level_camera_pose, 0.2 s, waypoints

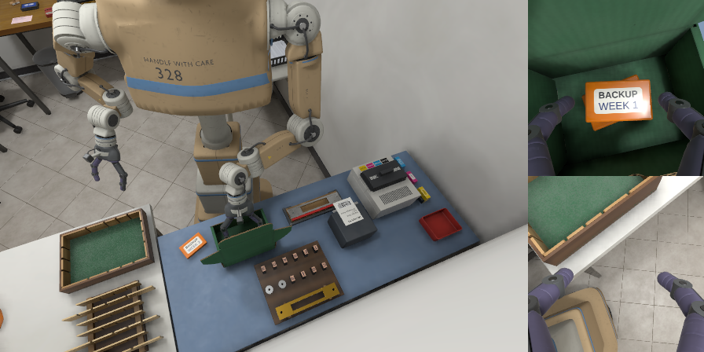R -545 823 478, -19 84 -50, -94 0 35, 92, tips 0 -55 146, 0 54 147. L -69 886 302, 9 86 -50, -98 0 -19, 91, tips 0 54 146, 0 -53 147. Base. Camera 941, 0 85 52, 100 0 0
R364706369481584450406500535092t500500500i500500500 L483721325509586450402500481091t500500500i500500500 B500500500

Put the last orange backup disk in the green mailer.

R364706369482584450406500534091i500501500 L483706326510586450402500480092i500499500 B500500499
